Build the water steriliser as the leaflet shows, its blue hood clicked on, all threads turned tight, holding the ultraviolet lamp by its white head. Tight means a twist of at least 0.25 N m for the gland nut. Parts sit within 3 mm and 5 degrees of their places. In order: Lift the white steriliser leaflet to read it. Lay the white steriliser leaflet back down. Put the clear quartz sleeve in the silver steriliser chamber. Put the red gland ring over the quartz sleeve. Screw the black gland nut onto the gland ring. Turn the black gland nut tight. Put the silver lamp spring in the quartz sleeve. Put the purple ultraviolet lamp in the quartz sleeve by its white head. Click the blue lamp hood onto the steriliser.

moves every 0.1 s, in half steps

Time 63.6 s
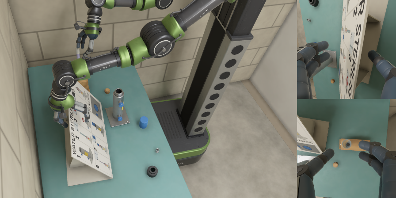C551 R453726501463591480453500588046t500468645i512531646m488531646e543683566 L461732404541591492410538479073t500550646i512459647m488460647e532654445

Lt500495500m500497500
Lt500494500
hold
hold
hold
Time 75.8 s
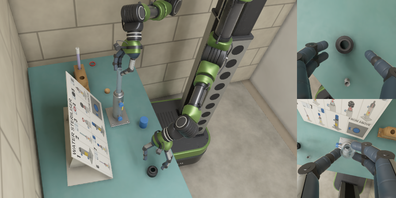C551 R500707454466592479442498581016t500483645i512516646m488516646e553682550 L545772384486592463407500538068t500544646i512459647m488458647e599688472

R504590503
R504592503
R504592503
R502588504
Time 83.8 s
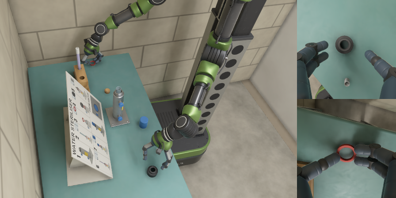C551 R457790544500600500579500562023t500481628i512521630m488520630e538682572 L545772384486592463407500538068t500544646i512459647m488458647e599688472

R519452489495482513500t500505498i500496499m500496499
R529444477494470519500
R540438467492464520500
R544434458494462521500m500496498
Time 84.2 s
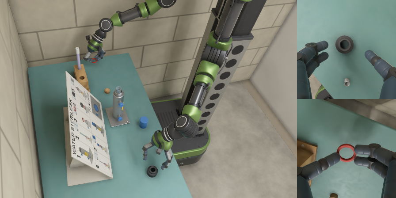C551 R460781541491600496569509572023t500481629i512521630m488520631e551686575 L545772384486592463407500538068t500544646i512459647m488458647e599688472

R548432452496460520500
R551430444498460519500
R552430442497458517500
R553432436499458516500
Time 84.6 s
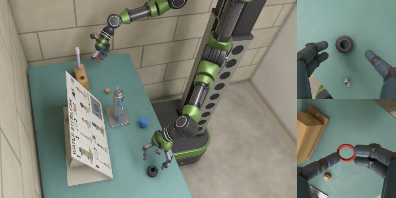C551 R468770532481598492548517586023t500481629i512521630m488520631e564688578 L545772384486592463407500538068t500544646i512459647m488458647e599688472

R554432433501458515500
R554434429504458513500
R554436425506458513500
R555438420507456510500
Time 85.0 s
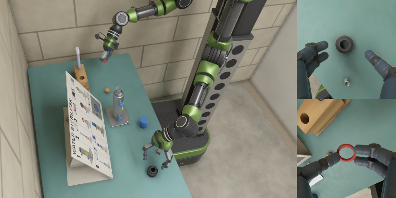C551 R477758520475596488524518595023t500481629i512521630m488520631e571688580 L545772384486592463407500538068t500544646i512459647m488458647e599688472

R555440417506456508500
R554442414509456505500
R552444410510458502500
R551448408511458499500
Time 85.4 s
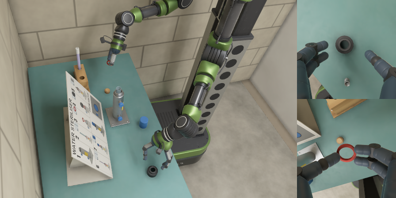C551 R485750507474596487501514599023t500481629i512521630m488520631e570688579 L545772384486592463407500538068t500544646i512459647m488458647e599688472

R551450408512458497500
R550452407513456494500
R550452407514458491500
R548454407512458488500
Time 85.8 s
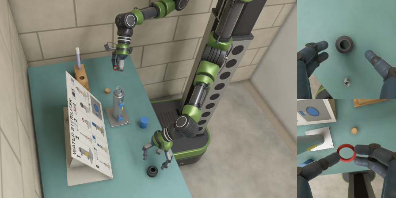C551 R494742491479597489476506597023t500481629i512521630m488520631e563688572 L545772384486592463407500538068t500544646i512459647m488458647e599688472

R547454408513460485500
R544456412512460483500
R541456415511462481500
R533462426511468481500
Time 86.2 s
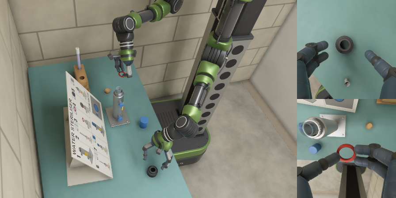C551 R503734473491599493452502587023t500481629i512521630m488520631e554685559 L545772384486592463407500538068t500544646i512459647m488458647e599688472

R527468440508474480500
R516480463506484486500
hold
hold
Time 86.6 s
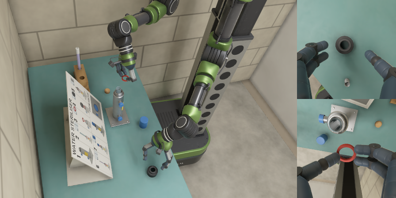C551 R506730465500600497442502581023t500481629i512521630m488520631e548680550 L545772384486592464407500538068t500544646i512459647m488458647e599688472

hold
hold
R486500480498500501500
R471502459
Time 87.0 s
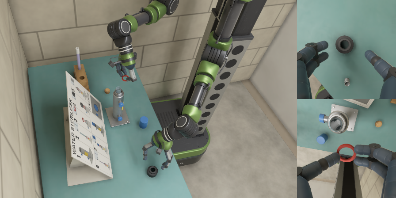C551 R506730465500600497442503581023t500481629i512521630m488520631e548680549 L545772384486592463407500538068t500544646i512459647m488458647e599688472

R462506445496500502500
R467510450
R477518467
R490524485
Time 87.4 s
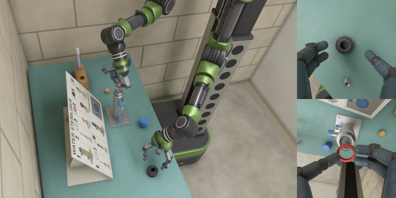C551 R500732456500600496442503581023t500481629i512521630m488520631e542675541 L545772384486592464407500538068t500544646i512459647m488458647e599688472

R499528498
R502526504
R501526502
R501524502
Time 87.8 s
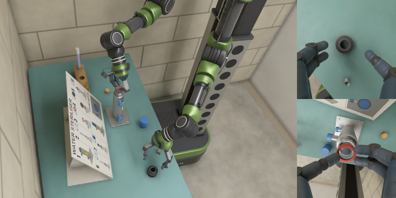C551 R500738455500600496442504581023t500481629i512521630m488520631e541674540 L545772384486592463407500538068t500544646i512459647m488458647e599688473

R501516502
hold
hold
hold
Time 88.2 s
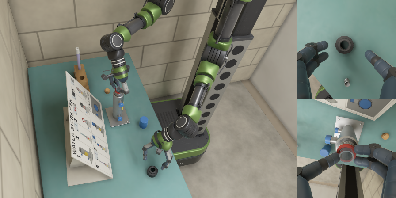C551 R499740454500600495442504581023t500481629i512521630m488520631e541674540 L545772384486592463407500538068t500544646i512459647m488458647e599688472

hold
Rt500503500i500498501m500498501
Rt500492510i500509510m500510510
Rt500470519i500531518m500531518
Rt500452516i500543515m500543515
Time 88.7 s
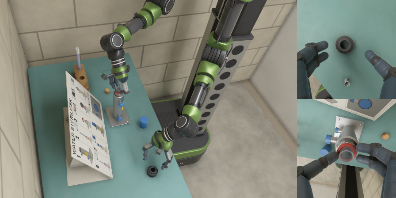C551 R499740454500600495442504581041t500472639i512531641m488530641e541674540 L545772384486592464407500538068t500544646i512459647m488458647e599688472

Rt500456508i500539507m500540507
Rt500473500i500523500m500524500
R501496502i500511498m500512498
Rt500494498i500507498m500507498
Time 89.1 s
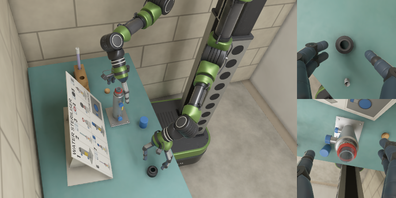C551 R499740455500600495442504581124t500429647i512569648m488569648e541674540 L545772384486592463407500538068t500544646i512459647m488458647e599688472

hold
R501490502t500506499i500493499m500494499 L501512497t500499500i500501500m500501500
R502476504t500511500i500489500m500489500 L502538490t500492499i500506499m500506499
R497460508497500504500t500511500i500489500m500489500 L502558486t500497500i500503500m500503500
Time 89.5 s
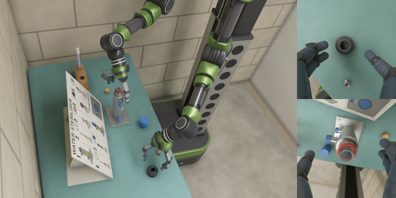C551 R499739454500600495442504581116t500432646i512565647m488566647e541674540 L545775383486592464407500537065t500542646i512460646m488459647e599688471

R490448520493500508500t500511499i500489499m500490499 L499560485t500493500i500506500m500506500
R475444541486498516500t500511500i500489500m500490500 L499552489t500499500i500500501m500501500
R458446569480498523500t500511500i500489500m500489500 L499540494
R444450592476498529500t500512500i500488500m500488500 L499526498t500501500i500499500m500499500
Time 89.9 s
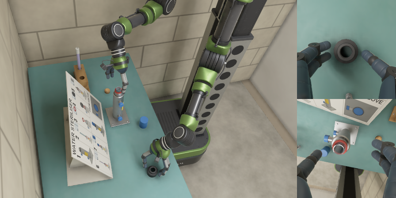C551 R495731460492599488441505580090t500446646i512552647m488554647e545679547 L544785381485592464407500538057t500537645i512463647m488463646e596688464

R435458605475498530500t500511500i500488500m500489500 Lt500501500
R432466607474498533500t500511500i500488500m500489500
R430476607476498532500t500511500i500488500m500488500
R429484606477498531500t500512500i500488500m500488500
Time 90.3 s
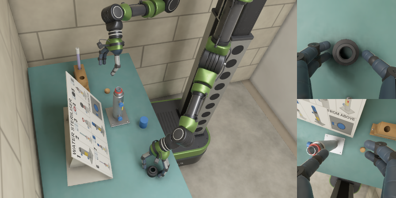C551 R483725477474593473439506579064t500459646i512539647m488540647e551685562 L544787381485592463407500538058t500538645i512463647m488463646e595688462

R427492607479498530500t500512500i500489500m500488500
R426498607479500530500t500503499i500498499m500498499
R426500607481500529500t500507499i500494499m500495499
R426502607483500528500t500501500i500499500m500499500
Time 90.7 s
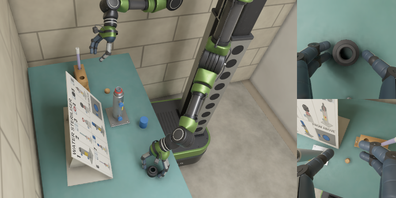C551 R472724492461584463437505578046t500468645i512531646m488532647e557687572 L544787381485592464407500538058t500538645i512463647m488463646e595688462

R427504607485500528500t500505500i500496500m500496500
R428506604484500526500t500501500i500499500
R430506599485500525500t500503500i500498500
R437506586487500524500t500499500i500501500
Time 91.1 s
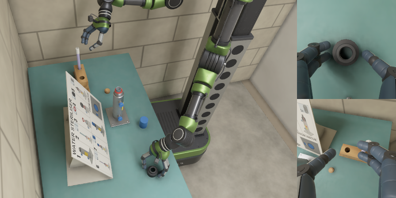C551 R458725510449573454436503577040t500472645i512528646m488529646e558687576 L544787381486592463407500538058t500538645i512463647m488463646e595688462

R447508570490500520500
R466506548494502514500i500501500
R482504527497502508500
hold
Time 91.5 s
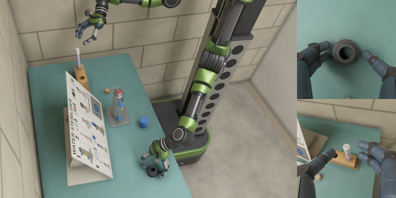C551 R449726521441564450436501577040t500471645i512528646m488528646e556687577 L544787381486592463407500538058t500538645i512463647m488463646e595688462

L503498501
hold
hold
Lt500495500i500505500m500505500
hold
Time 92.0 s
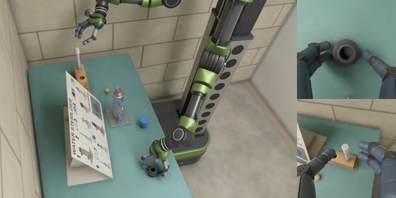C551 R449726522441563451436500577041t500471645i512528646m488528646e556687577 L544787381486592463407500538058t500538645i512463647m488463646e595688462

Lt500495500i500505500m500505500
Lt500495500i500505500m500505500
Lt500495500i500505500m500505500
Lt500495500i500505500m500505500
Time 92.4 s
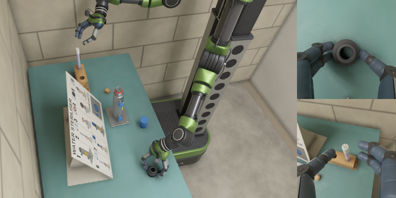C551 R449726522441563451436500577041t500471645i512528646m488528646e556687577 L544787381486592463407500538046t500532645i512469647m488469647e595688462

R501496502 Lt500495500i500505500m500505500
Lt500496499i500503499m500503499
Lt500488497i500509498m500509498
Lt500480493i500515496m500515496
L501488502t500479492i500517495m500517495
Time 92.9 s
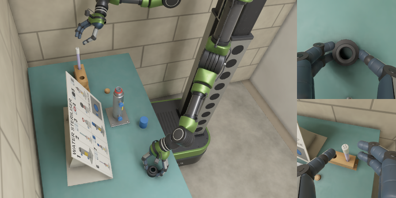C551 R449726522441564451436500577041t500471645i512528646m488528646e556687577 L544787381486592463407500538040t500528645i512471647m488471646e595688462

L501474502501500502500t500479493i500518495m500518495
L495456512495500503500
L481440529487500504500
L466428554478500506500
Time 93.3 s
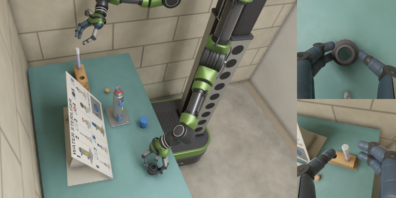C551 R449726521441564451436500577041t500471645i512528646m488528646e556687577 L544782381485591462407500537039t500527644i512471646m488471646e597688467

L453418572477500507500
L445412584478500509500
L443412588481500507500
L439414590486500507500
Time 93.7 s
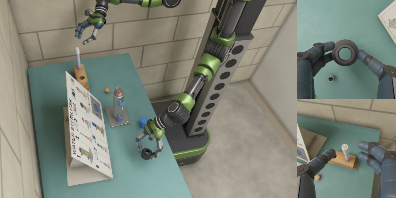C551 R449726522441563451436500577041t500471645i512528646m488528646e556687577 L535769393482585451407502537039t500527644i512471646m488471646e606688483

L438416588489500505500
L437416591493500504500
L437418591
L437418591502500499500
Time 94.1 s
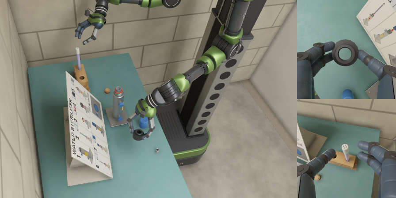C551 R449726522441563451436500577041t500471645i512528646m488528646e556687577 L523753410481582445407503537039t500527644i512471646m488471646e616686486

L437420591506500499500
L438420592512500497500
L438420592515500495500
L439422590519500493500
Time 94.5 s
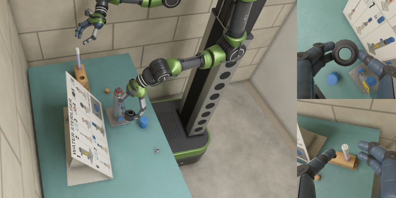C551 R449726522441563451436500577041t500471645i512528646m488528646e556687577 L512740426482584449407503537039t500527644i512471646m488471646e618686481

L442424586522502494500
L449432578523502493500
L458442565522502491500
L471458545519500493500
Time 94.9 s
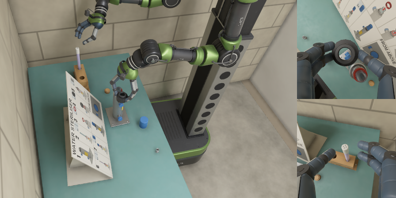C551 R449726522441563451436500577041t500471645i512528646m488528646e556687577 L504729438485590459407502538039t500527644i512471646m488471646e610688476

L485474523
L495488509506500499500
hold
hold
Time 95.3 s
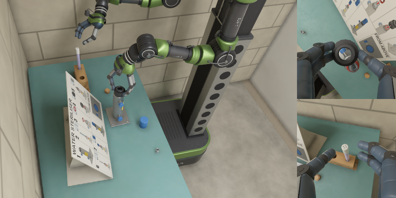C551 R449726522441563451436500577041t500471645i512528646m488528646e556687577 L501726443487593465407502538039t500527644i512471646m488471646e607688475

hold
hold
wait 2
L502498499t500481495i500519495m500519495
hold
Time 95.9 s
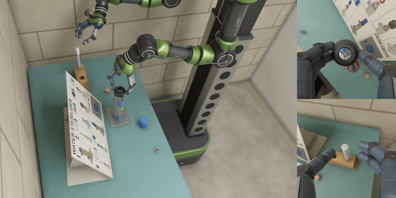C551 R449726522441563451436500577041t500471645i512528646m488528646e556687577 L501726443487593465408502538039t500527644i512471646m488471646e607688475

L503498501
hold
hold
L500500527
L497504553502500499500
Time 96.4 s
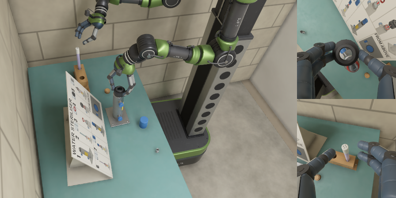C551 R449726522441563451436500577041t500471645i512528646m488528646e556687577 L501726443487593465407502538039t500528645i512472646m488472646e607688475

L494508570
L495512567
L498520546502500499500
L501528524
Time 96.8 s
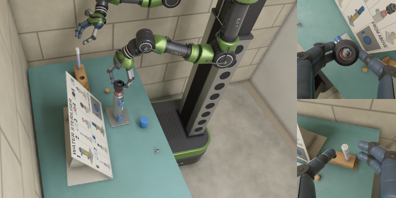C551 R449726522441563451436500577041t500471645i512528646m488528646e556687577 L499728453488593465408502538039t500528645i512472646m488472646e608688474

L502534508
L502536504
L501536502
L503534501501504502500
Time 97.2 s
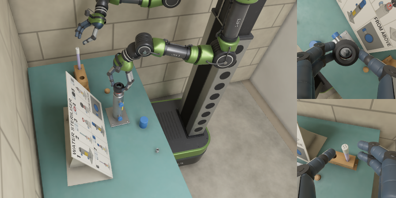C551 R449726522441563451436500577041t500471645i512528646m488528646e556687577 L499734455488593466407502538039t500528645i512472646m488472646e608688474

L504524500500524500500
L506512499500546500500
L504502500500562500500
L504502500501568502500
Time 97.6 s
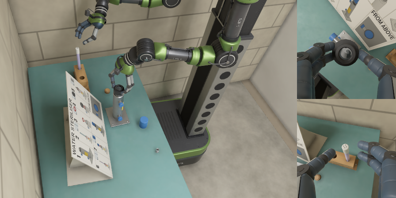C551 R449726522441563451436500577041t500471645i512528646m488528646e556687577 L500738455482593469417502556039t500528645i512472647m488472646e610688475

L504502500503570501500
L504502500503572501500
L504502500500572500500
L504502498500572500500
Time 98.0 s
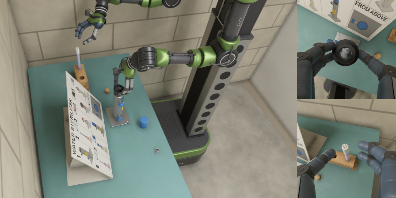C551 R449726522441563451436500577041t500471645i512528646m488528646e556687577 L500738455471593479447502585039t500528645i512472647m488472646e609688476

L504502498500572500500
L504502498502572499500
L504502498502572499500
L504502498502572499500
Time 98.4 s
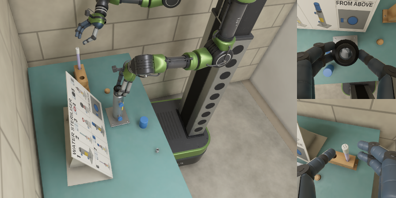C551 R449726522441563451436500577041t500471645i512528646m488528646e556687577 L500738455465593491481502598039t500528645i512472647m488472646e602688474

L501502497502572499500
L501500497502568499500
L502500499502550499500
hold
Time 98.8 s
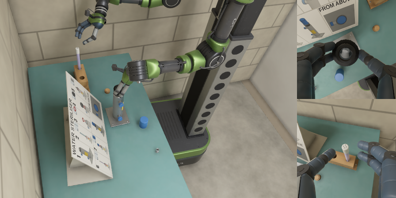C551 R449726522441563451436500577041t500471645i512528646m488528646e556687577 L500738454464593507524502597039t500528645i512472646m488472646e594688470

hold
hold
hold
L506500490502500504500t500490498i500509498m500509498
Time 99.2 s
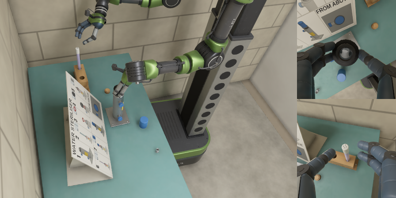C551 R449726522441563451436500577041t500471645i512528646m488528646e556687577 L500738454465593509528501596039t500528645i512472646m488472646e593688470

L511500477504498505500t500501500i500501500m500501500
L526500463504488505500t500501500i500498500m500498500
L539500452503480501500t500500499i500496500m500495500
L533500440501480502500t500498499i500494500m500494500
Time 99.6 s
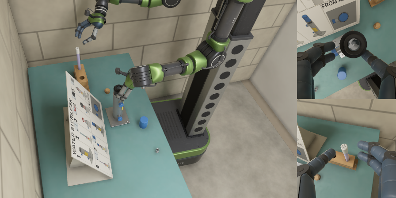C551 R449726522441563450436501577041t500471645i512528646m488528646e556687577 L504738451463592509523499597048t500536646i512471647m488471646e595688471

L512500429t500500499i500493500m500493500
L481498434
L455498444
L430496465t500496500
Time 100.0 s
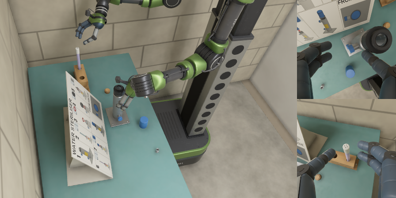C551 R450726521441563451436500577041t500471645i512528646m488528646e556687577 L503738438462592508519499598053t500535644i512465646m488465646e592688468

L418496491t500499501
L425496525
L446496553t500504501
L480496572t500505501
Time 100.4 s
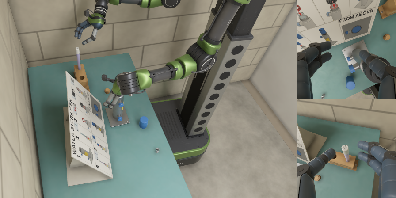C551 R448726521441564451436500577041t500471645i512528646m488528646e556687577 L490738442462592508518499598051t500533645i512465646m488465646e584687464

L515498577t500506501
L544498563t500506500
L560498542t500506500
L569498513
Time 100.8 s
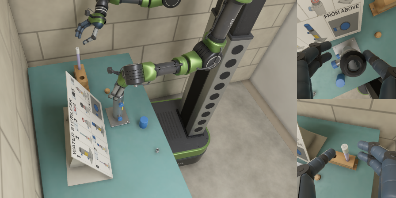C551 R449726522441563451436500577041t500471645i512528646m488528646e556687577 L495738452462592507517500598058t500539646i512465646m488465646e591688469

L566498490t500501500
L555498467t500499500
L538498450t500497500
L512498438
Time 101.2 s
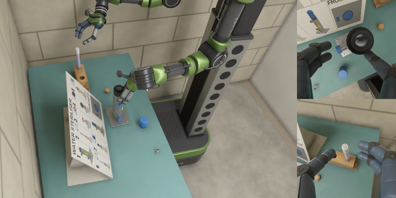C551 R449726522441563451436500577041t500471645i512528646m488528646e556687577 L506739447462592507518499598060t500542646i512465646m488465646e597688472

L487498437t500495500
L458498445t500494500
L435496458t500490500
L412496483t500486500
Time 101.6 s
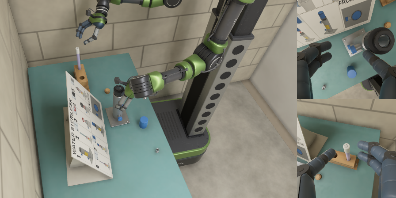C551 R450726521440563451436500577041t500471645i512528646m488528646e556687577 L501738437462592508520499598054t500536645i512465646m488465646e590688466

L407500514t500492500
L435500549t500498500
L469496573t500503500
L511494577t500504500
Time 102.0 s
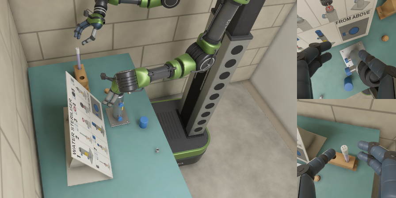C551 R448727521441564451436500577041t500471645i512528646m488528646e556687577 L489739443462592508518499598049t500531645i512465646m488465646e584687464

L541496567t500506500
L561498544t500506500
L570500520t500505500
L567500492
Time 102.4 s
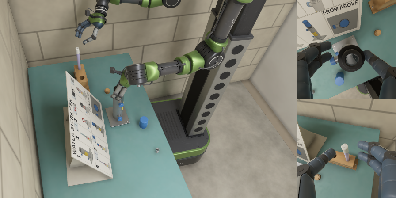C551 R449726522441563451436500577041t500471645i512528646m488528646e556687577 L499739452462592507517500598058t500540645i512465646m488465646e593688470

L558498469
L540498449t500498500
L519498438
L489498436t500496500
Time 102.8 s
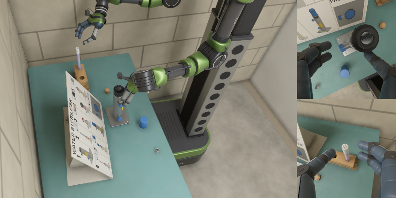C551 R449726522441563451436500577041t500471645i512528646m488528646e556687577 L506739444462592508518499598061t500542645i512465646m488465646e596688471

L463498442t500494500
L438496459t500491500
L413496478t500488500
L414500515t500494500
